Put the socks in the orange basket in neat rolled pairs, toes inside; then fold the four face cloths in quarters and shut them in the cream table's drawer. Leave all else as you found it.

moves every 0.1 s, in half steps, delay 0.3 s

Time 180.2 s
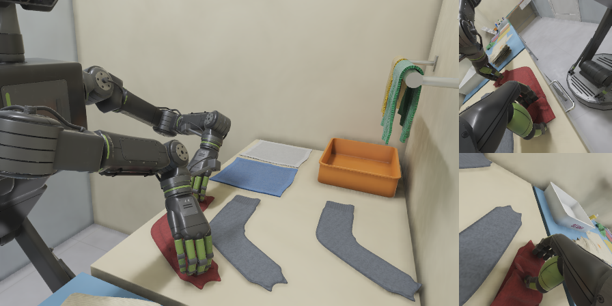C520 R488614397500600500552500414048t515515624i521578626m504578625r487579621l473581609e428542361 L481615471500600500541500591049t515485624i521422626m504421625r488421622l473420610e447582546

R493454494502482499500 L499474503
R491458489502476499500 L500474504
R486462482500474500500 L500474504
R482464477500472500500 L500474504
R479466470500472500500 L500474506
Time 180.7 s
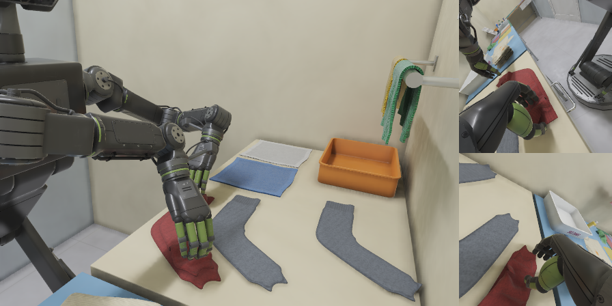C520 R487603396500600500561500421048t515515624i521578626m504578625r487579621l473581609e425535356 L482610472500600500541500591049t515485624i521421626m504421625r488421622l473420610e448580546

R476470462500474500500 L501476508
R472472457500474500500 L502476510
R467476451500474500500 L503476512
R463480446500474500500 L503476512
R462486444501474502500 L503478512
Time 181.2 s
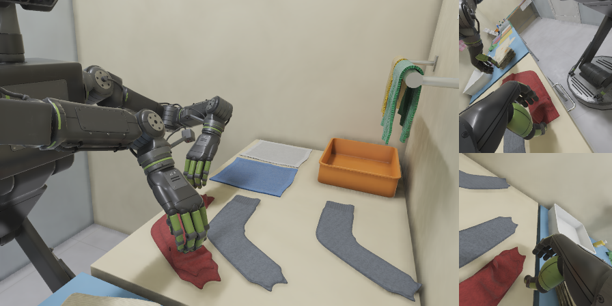C520 R482595387500600500579500439048t515515624i521578626m504578625r487579621l473581609e415529343 L482604474500600500541500591049t515485624i521421626m504421625r488421622l473420610e449577547

R463490446501476502500 L505480513
R469492454500482500500 L504486511
R478496468500488500500 L501490508
R487498484
L498496501
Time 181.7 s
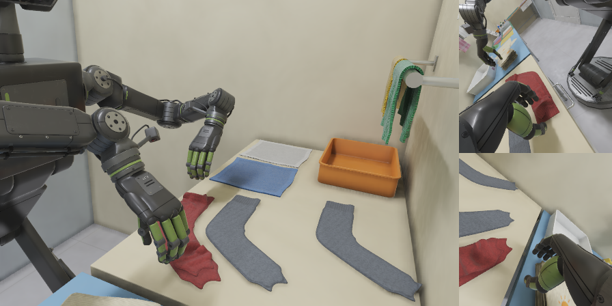C520 R474592374500600500590500456048t515515624i521578626m504578625r487579621l473581609e401528330 L484599477500600500540500591049t515485624i521421626m504421625r488421622l473420610e449575548

hold
hold
R496498495500498500500 L497496493500498500500t500495500i500505500m500504500r500505500l500503500
R491498493500494500500 L498492484500494500500
R483496490502490499500 L497488471500490500500t500495500i500505500m500504500r500505500l500503500
